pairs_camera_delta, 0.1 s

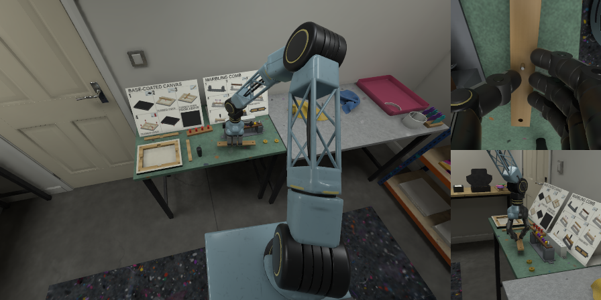R 50 -51 1151, 0 60 80, 4 80 -60, 8, tips 0 -18 177, 30 14 178, 0 14 178, -30 14 178. Camera 955, 0 -60 -80

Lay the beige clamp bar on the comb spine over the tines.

position x=+3 y=-5 z=-1 rotation rx=+0.0 ry=-0.3 rz=-0.4 grip=-8 thumb thumb_x=+0 thumb_y=+17 thumb_z=-7 index index_x=+0 index_y=-9 index_z=-4 middle middle_x=+0 middle_y=-9 middle_z=-4 ring ring_x=+0 ring_y=-8 ring_z=-3
